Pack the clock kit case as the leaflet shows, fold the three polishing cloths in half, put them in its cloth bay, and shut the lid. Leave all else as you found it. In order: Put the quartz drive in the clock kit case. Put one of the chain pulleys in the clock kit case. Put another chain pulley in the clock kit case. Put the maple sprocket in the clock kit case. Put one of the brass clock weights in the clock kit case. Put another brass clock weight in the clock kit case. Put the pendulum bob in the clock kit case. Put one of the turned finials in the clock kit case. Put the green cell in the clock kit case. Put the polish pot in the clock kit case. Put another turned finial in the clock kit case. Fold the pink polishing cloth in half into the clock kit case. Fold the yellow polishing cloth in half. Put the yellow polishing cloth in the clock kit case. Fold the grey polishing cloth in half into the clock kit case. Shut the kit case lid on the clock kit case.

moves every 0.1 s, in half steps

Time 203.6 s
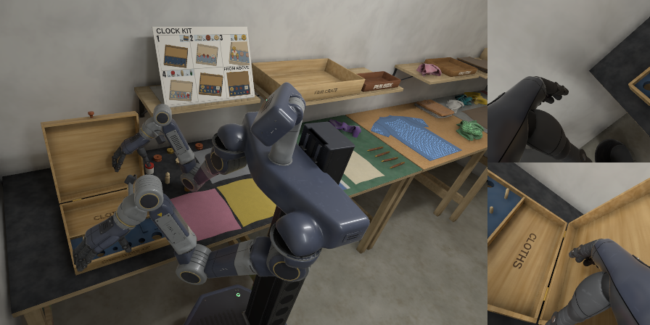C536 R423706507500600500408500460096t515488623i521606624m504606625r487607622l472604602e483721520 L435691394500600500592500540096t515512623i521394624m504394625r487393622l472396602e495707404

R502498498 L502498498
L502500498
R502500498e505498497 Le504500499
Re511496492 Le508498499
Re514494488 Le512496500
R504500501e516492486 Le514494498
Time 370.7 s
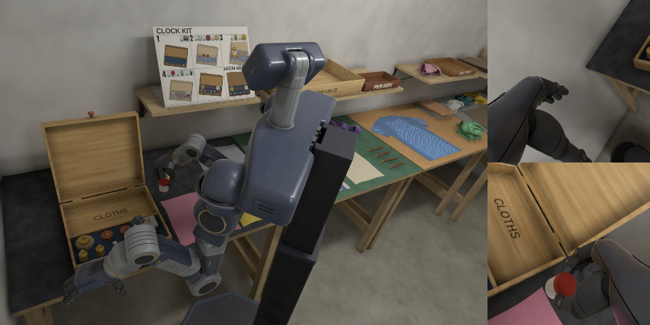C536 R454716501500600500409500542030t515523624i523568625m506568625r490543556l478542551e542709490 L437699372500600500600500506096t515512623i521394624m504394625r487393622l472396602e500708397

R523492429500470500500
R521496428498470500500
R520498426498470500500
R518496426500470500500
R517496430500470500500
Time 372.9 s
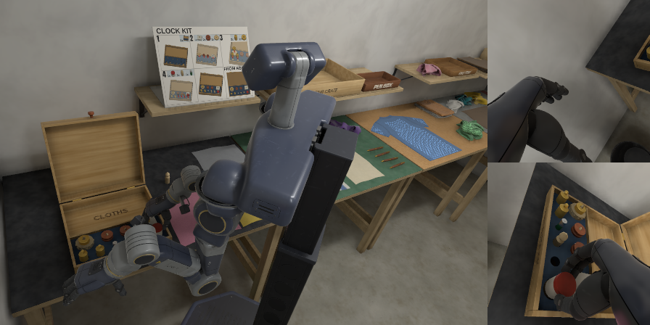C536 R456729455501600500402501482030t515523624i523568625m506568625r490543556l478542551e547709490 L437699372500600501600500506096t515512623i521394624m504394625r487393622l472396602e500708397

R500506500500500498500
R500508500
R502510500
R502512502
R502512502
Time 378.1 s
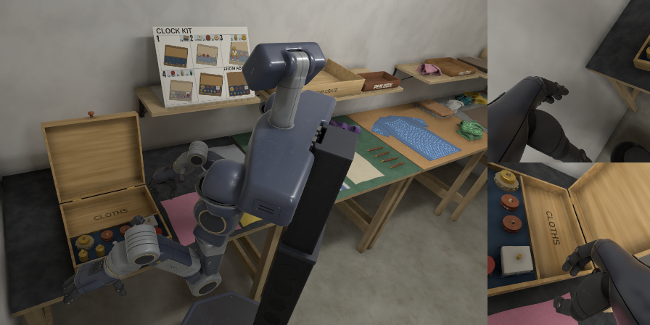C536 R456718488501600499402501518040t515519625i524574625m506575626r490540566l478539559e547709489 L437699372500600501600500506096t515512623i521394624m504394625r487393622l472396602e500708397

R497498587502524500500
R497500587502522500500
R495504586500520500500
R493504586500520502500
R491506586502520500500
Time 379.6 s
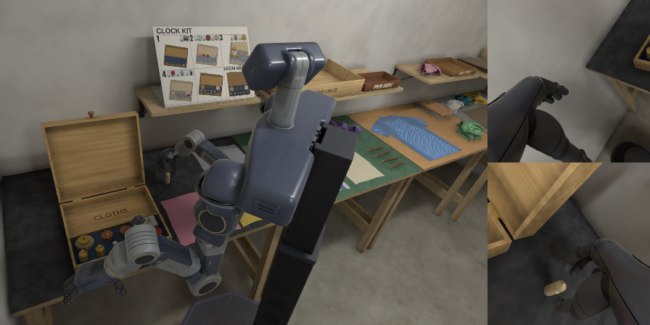C536 R451731537500600500416500554040t515519625i524574625m506575626r490540566l478539559e539708491 L437698372500600500600500506096t515512623i521394624m504394625r487393622l472396602e500708397

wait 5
R502498498
hold
hold
hold
R502504500
R502510500
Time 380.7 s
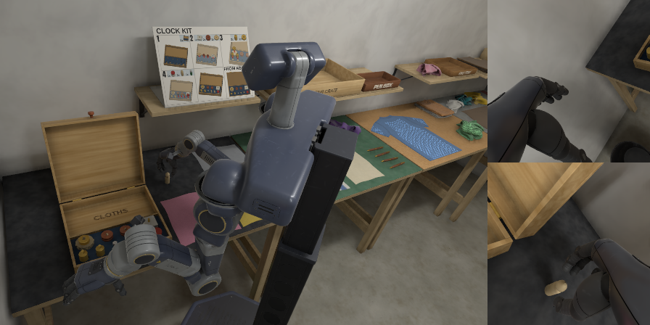C536 R452732536500600500416500554040t515519625i524574625m506575626r490540566l478539559e539708491 L437698372500600500600500506096t515512623i521394624m504394625r487393622l472396602e500708397

R502518500
R502524500
R502524500
R502520498
R500514498
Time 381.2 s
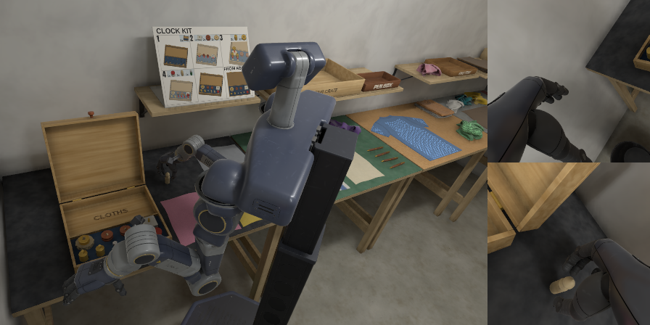C536 R452737536500600500416500554040t515519625i524574625m506575626r490540566l478539559e541708490 L437698372500600500600500506096t515512623i521394624m504394625r487393622l472396602e500708397

R500510500
hold
hold
hold
Rt500506499i500496500m500494499
hold
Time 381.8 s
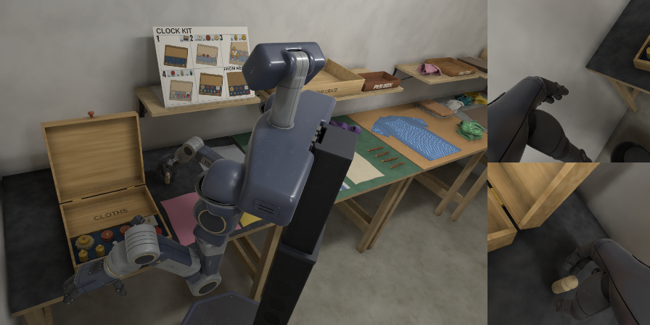C536 R451739536500600500416500554038t515520625i524573625m506574626r490540566l478539559e541708490 L437698372500600500600500506096t515512623i521394624m504394625r487393622l472396602e500708397

Rt500505500i500496500m500494500
Rt500503500i500496500m500495500
Rt500502500i500496500m500496500
Rt500503500i500496500m500495500
Rt500503500i500496500m500495500
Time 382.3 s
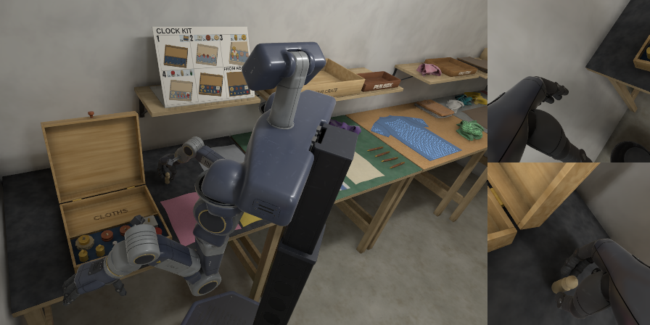C536 R451739536500600500416500554024t515526624i524567625m506565625r490540566l478539559e541708490 L437698372500600500600500506096t515512623i521394624m504394625r487393622l472396602e500708397

Rt500503500i500496500m500495500
Rt500504500i500496500m500495500
Ri500496500m500495500
Rt500504500i500496500m500495500
Rt499499500i500495500m501500500
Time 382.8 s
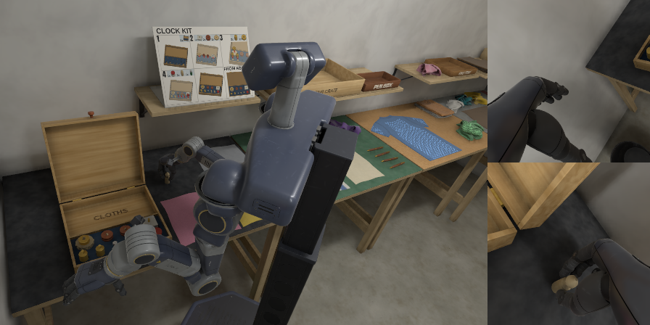C536 R451739536500600500416500554015t516530624i524561625m506559626r490540566l478539559e541708490 L437698372500600500600500506096t515512623i521394624m504394625r487393622l472396602e500708397

Ri500495500m500501499
Rt500504499i500499500m500497499
Rt501510498i499499499m500495498r500501499l501501499
Rm500495499r500500497l501501497
Rt501509498i499498499
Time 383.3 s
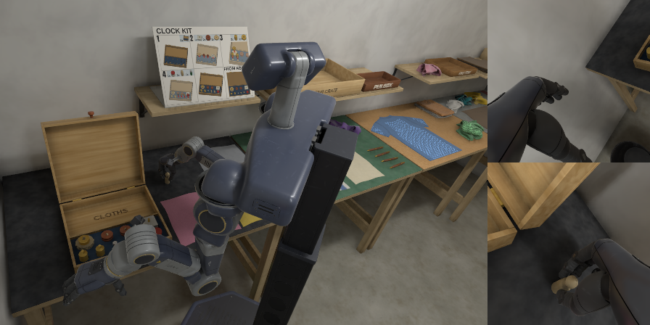C536 R451739536500600500416500554013t515530624i523560625m507558625r490540565l479539558e541708490 L437698372500600500600500506096t515512623i521394624m504394625r487393622l472396602e500708397

Rt501509498i500496499m499495498r500500497
Rr500500497l500500498
Rl500500498
Rm500495498r500500497l500500498
R502490498r500500497l500501498
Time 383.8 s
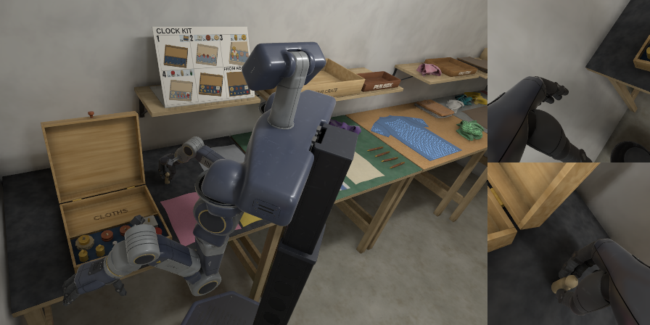C536 R452739536500600500416500554013t516531624i524559626m506558625r490540560l479540554e541708490 L437699372500600500600500506096t515512623i521394624m504394625r487393622l472396602e500708397

R502474498
R500454500r500501498l500501498
R500434498
R502426486
R501430466500498498500t500509497i499496498r500501498l500501498
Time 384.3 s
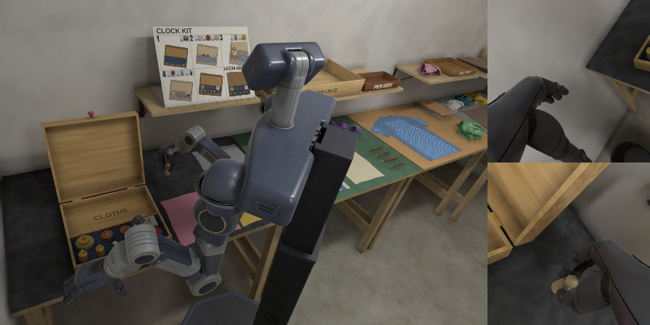C536 R452724534500600500416500554013t516531624i524559626m506558625r490541558l478541552e537708492 L437698372500600500600500506096t515512623i521394624m504394625r487393622l472396602e500708397

R500446445500496498500t500511497m500494497
R499468427500494500500t500512497i499495498
R499486417500494500500r499502499
R499494413
R499494413498496500500
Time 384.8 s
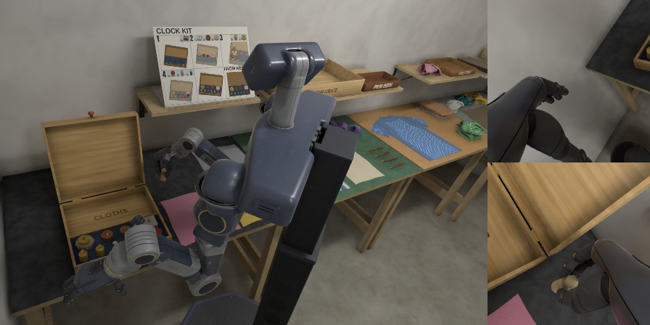C536 R451717513500600501413500550012t516531625i524559625m506558625r490543555l478542550e538708491 L437698372500600500600500506096t515512623i521394624m504394625r487393622l472396602e500708397

R499494413498494500500
R499494413500494500500
R499494415500494500500
R499494415498494500500
R497492415500494500500
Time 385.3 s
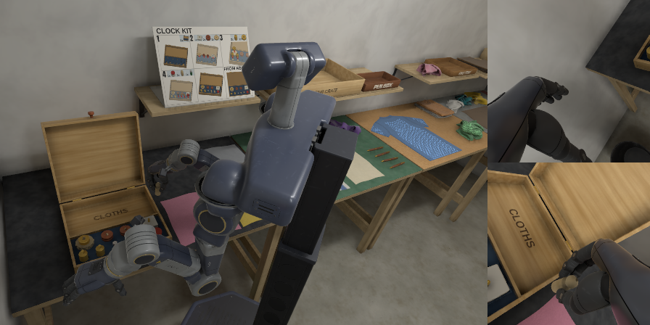C536 R450716490500600500411500545012t516531625i524559625m506558625r490543555l478542550e538708490 L437699372500600500600500506096t515512623i521394624m504394625r487393622l472396602e500708397

R495494414500494500500
R495496414
R493498414498496500500
R491500416498494500500
R491500416500494500500
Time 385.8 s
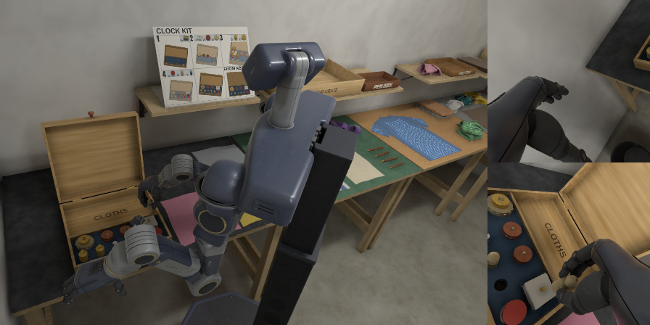C536 R448715466500600500409500541012t516531625i524559625m506558625r490543555l478542550e530707489 L437699372500600500600500506096t515512623i521394624m504394625r487393622l472396602e500708397

R489500415500496500500
R490512422500496500500
R492532432
R495548453498498500500
R499554478
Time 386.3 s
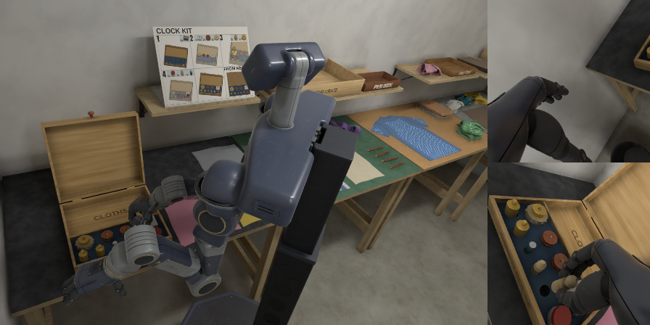C536 R445723448501600500408500539012t516531625i524559625m506558625r490543555l478542550e523705485 L437699371500600501600500506096t515512623i521394624m504394625r487393622l472396602e500708397

R503550496
R502538502
R502522502
R502510502
hold
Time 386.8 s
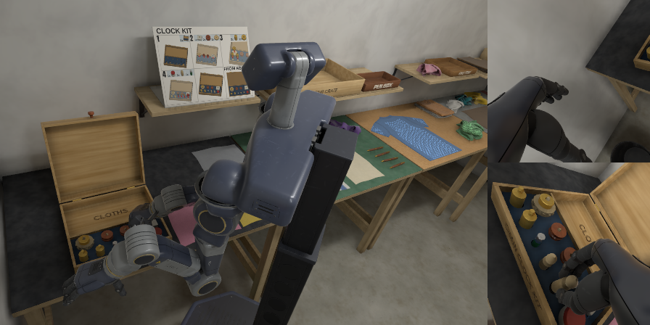C536 R445731448501600500408501539012t516531625i524559625m506558625r490543555l478542550e526706486 L437699372500600501600500506096t515512623i521394624m504394625r487393622l472396602e500708397

R502498500
hold
R502498500
R502502500502500500500
R502506502
R504508501502500500500
R504510501502500500500
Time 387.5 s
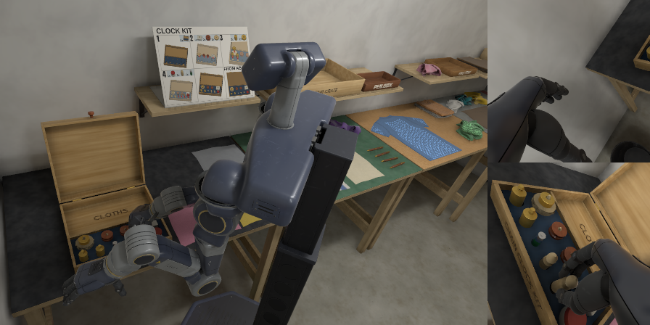C536 R445732449500600501408500539012t516531625i524559625m506558625r490543555l478542550e526706486 L437699372500600501600500506096t515512623i521394624m504394625r487393622l472396602e500708397

R502510500
R502510500
R502512500
R502512500
R502508500
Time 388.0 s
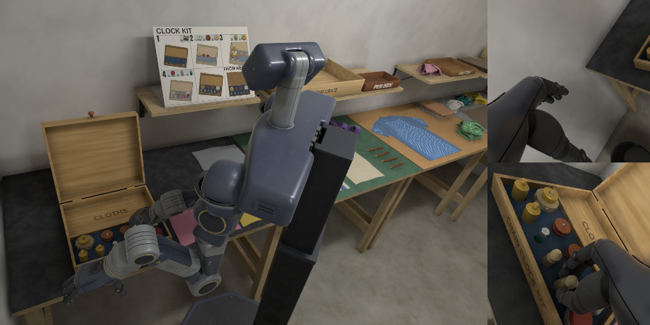C536 R445735448500600501408500539012t516531625i524559625m506558625r490543555l478542550e527707486 L437699372500600501600500506096t515512623i521394624m504394625r487393622l472396602e500708397

R502506502
R502504502
hold
R504500501t501511497i498495499m500493497
hold
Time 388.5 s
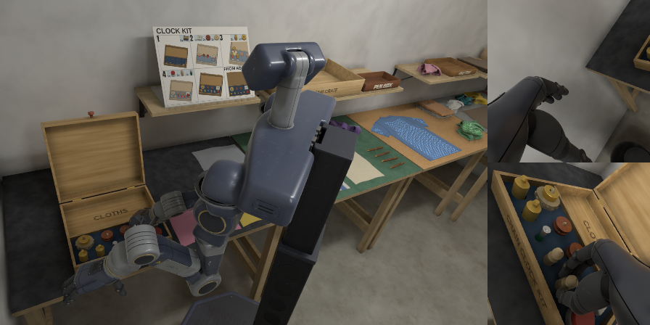C536 R445736449500600501408500539012t516531625i524559625m506558625r490543555l478542550e528707486 L437699372500600501600500506096t515512623i521394624m504394625r487393622l472396602e500708397

hold
hold
Rt500506498i500497499m499496498
Rt499500500i501500500m499500500
Rt500499500i500502500m500502500
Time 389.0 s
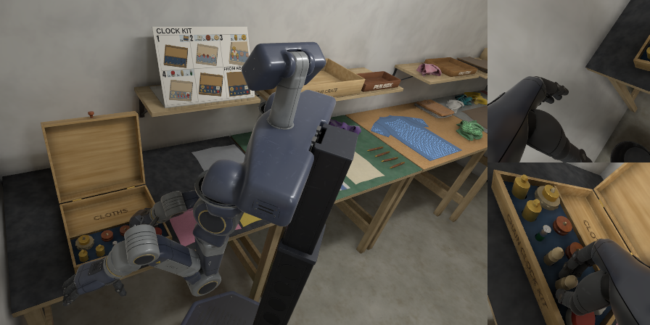C536 R445736449500600501408500539013t516530625i524560626m506558625r490543555l478542550e528707486 L437699372500600501600500506096t515512623i521394624m504394625r487393622l472396602e500708397

Rt500498500i500503500m501503500
Rt500496500i499504500m501504500
Rt500493500i500507500m500509500r500499502l500499501
Rt500496500r501496504l501498505
Rt499499500r500499505l500499504
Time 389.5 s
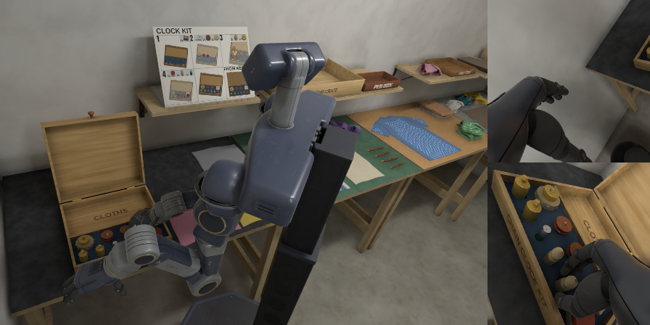C536 R445736449500600501408500539028t516524625i524567626m507567625r490542557l478541552e528707487 L437699372500600501600500506096t515512623i521394624m504394625r487393622l472396602e500708397

Rr500499503l501498506
Rr500501505
Rl501499504
hold
R502494500r500500502
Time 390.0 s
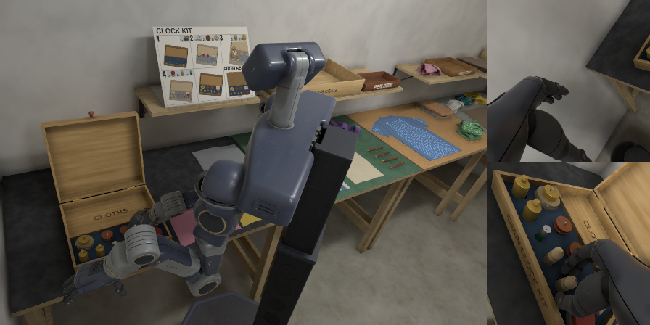C536 R445736449500600501408500539028t515525625i524569626m507569625r490541564l479539559e528707487 L437699372500600501600500506096t515512623i521394624m504394625r487393622l472396602e500708397

R502486500l500500501
R502474500
R502460500r500499501
R500446500
R502440500
